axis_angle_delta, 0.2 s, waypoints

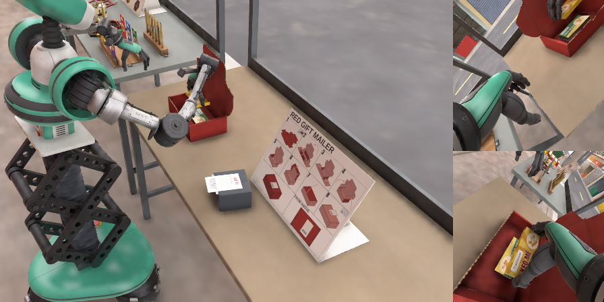R 532 -89 126, 1 -1 -100, 20 98 -1, 96, tips 16 -21 118, 21 111 121, 4 110 123, -12 110 120, -28 103 103. L 443 261 138, 1 0 -100, -89 45 -1, 73, tips 15 -3 124, 21 -91 126, 4 -91 125, -13 -91 121, -28 -92 108. Base. Camera -358 -1480 1111, 48 63 -61, 80 -60 0

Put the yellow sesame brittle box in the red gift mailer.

right position: 0.1 0.0 -2.3; rotation: 0.44 -0.12 -0.89 0.1; thumb: -0.2 0.6 0.2; index: 0.0 -0.7 0.3; middle: 0.0 -0.4 0.1; ring: 0.0 -0.4 0.1; little: 0.0 0.1 0.0
left position: 0.0 0.0 0.0; gripper: 7.3; thumb: 0.0 0.0 0.0; index: 0.0 0.0 0.0; middle: 0.0 0.0 0.0; ring: 0.0 0.0 0.0; little: 0.0 -0.1 0.0
base: 0.0 0.0 0.0
